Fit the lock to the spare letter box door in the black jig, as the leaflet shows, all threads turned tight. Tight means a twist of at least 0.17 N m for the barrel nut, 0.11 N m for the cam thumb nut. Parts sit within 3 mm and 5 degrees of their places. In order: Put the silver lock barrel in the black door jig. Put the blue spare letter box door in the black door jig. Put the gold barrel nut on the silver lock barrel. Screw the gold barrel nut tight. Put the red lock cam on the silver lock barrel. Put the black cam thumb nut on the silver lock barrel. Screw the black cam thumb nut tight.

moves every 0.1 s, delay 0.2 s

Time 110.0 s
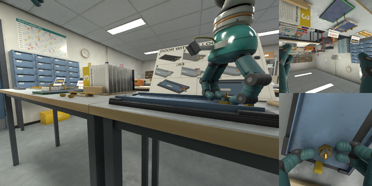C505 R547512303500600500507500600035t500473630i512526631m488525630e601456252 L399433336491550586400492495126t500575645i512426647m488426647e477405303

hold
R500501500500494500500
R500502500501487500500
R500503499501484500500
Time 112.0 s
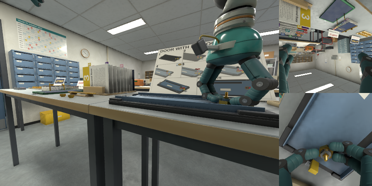C505 R547513302500600500480500598019t500479630i512513631m488519631e602458252 L399433336491550586400492495126t500575645i512426647m488426647e477405303

R500500499t500508497i500495497m500494498
Rt500509496i500494496m500493497
Rt500509496i500493496m500493497
Rt500509495i500492495m500492496
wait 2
R500500500500507500500
R500500500500513500500e499495500
R500500500500515500500
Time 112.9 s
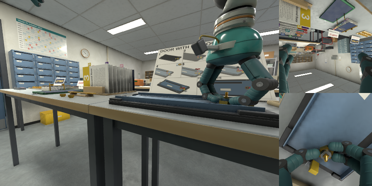C505 R547513302500600500482500598016t500481629i512513631m488518630e602458252 L399433336491550586400492495126t500575645i512426647m488426647e477405303

R501500500500516500500t500510495m500491496
R501499501500516500500t500511494i500492495m500489494
R501500501500516500500t500512494i500492495m500487494
R501500500500516501500
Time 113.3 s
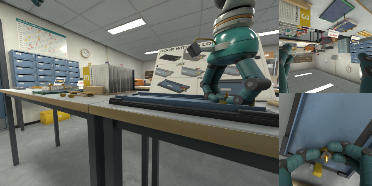C505 R547513302500600500504500600015t500482629i512511630m488519631e602456252 L399433336491550586400492495126t500575645i512426647m488426647e477405303

R501500500500516501500
R502500500500511500500m500486493
hold
R502501500
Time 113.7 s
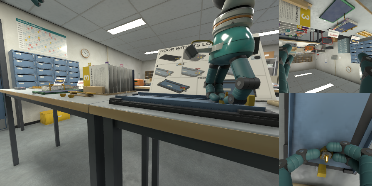C505 R547513302500600500525500597015t500482629i512510630m488520631e601456252 L399433336491550586400492495126t500575645i512426647m488426647e477405303

hold
R502501500500502500500t500512493i500494497
R502501500500507500500
R502501500500513500500
R502501500500516501500
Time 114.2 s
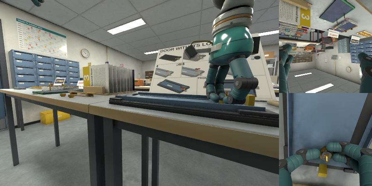C505 R547513302500600500527500596015t500482629i512509629m488520631e601456252 L399433336491550586400492495126t500575645i512426647m488426647e477405303

R502501500500516501500
R502501500500510500500i500497498m500484492
hold
Ri500499500m500483491
